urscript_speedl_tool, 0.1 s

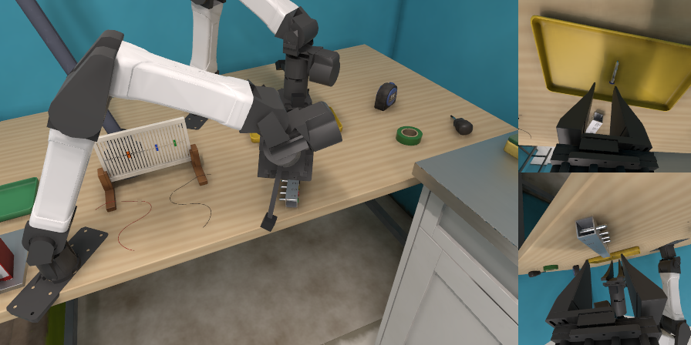R 29 490 579, 10 66 75, -99 -3 16, 53. L 52 509 845, -7 100 0, 99 7 9, 31. Camera 1351, -4 63 77, 100 6 0

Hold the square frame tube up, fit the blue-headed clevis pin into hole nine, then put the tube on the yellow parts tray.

speedl(in_tool([0.010, -0.018, 0.019, -0.01, 0.02, -0.05]), a=5) # right
rq_move(85) # right
speedl(in_tool([-0.002, 0.018, 0.022, -0.12, -0.02, 0.01]), a=5) # left
rq_move(160) # left
